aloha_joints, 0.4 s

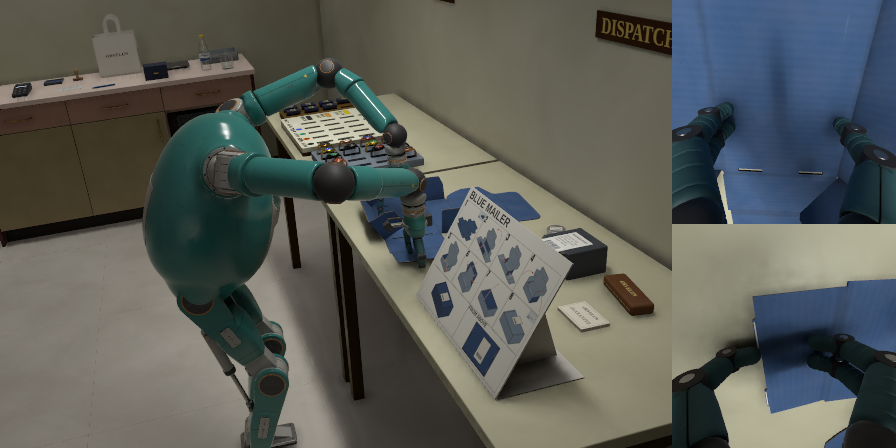R joints 95 74 -89 101 97 -65 -44, 502 -267 4, 4 10 -99, 0 99 10, 46, tips 0 -32 129, 12 31 130, -12 31 131. L joints 127 35 -124 84 129 -48 52, 527 37 19, 1 -11 -99, -100 1 -1, 111, tips 0 65 145, 12 -63 147, -12 -64 146. Torso joints 445. Base. Camera 136 -1888 879, 9 91 -41, 99 -13 -9
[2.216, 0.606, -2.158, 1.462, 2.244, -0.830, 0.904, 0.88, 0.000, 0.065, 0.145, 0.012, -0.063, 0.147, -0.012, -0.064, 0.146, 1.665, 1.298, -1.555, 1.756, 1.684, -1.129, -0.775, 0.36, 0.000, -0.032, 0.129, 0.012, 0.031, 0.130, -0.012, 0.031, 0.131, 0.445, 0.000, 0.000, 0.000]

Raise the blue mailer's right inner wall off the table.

[2.194, 0.601, -2.156, 1.449, 2.248, -0.830, 0.889, 0.76, 0.000, 0.055, 0.148, 0.012, -0.063, 0.147, -0.012, -0.050, 0.149, 1.691, 1.341, -1.511, 1.768, 1.804, -1.114, -0.834, 0.36, 0.000, -0.032, 0.130, 0.012, 0.031, 0.131, -0.012, 0.030, 0.131, 0.444, 0.000, 0.000, 0.000]
